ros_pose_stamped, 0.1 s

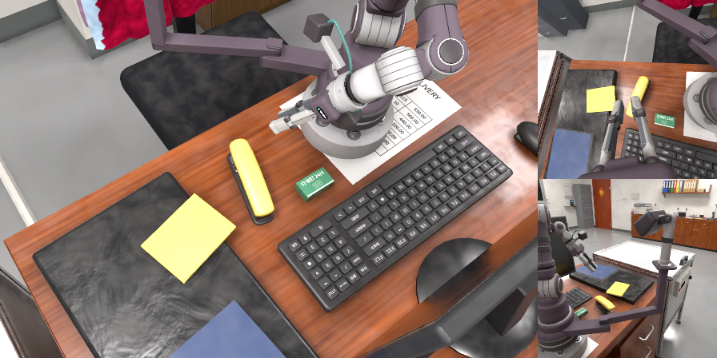R 182 -110 226, -12 -58 -80, -92 37 -13, 12. Camera 584 -110 781, -48 -1 -87, -15 99 7
pose: {position: {x: 0.1816, y: -0.1096, z: 0.2257}, orientation: {x: 0.513, y: -0.799, z: 0.223, w: 0.221}}
gripper: {position: 0.0123}

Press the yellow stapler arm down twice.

pose: {position: {x: 0.1828, y: -0.1186, z: 0.1947}, orientation: {x: 0.435, y: -0.826, z: 0.209, w: 0.292}}
gripper: {position: 0.0000}
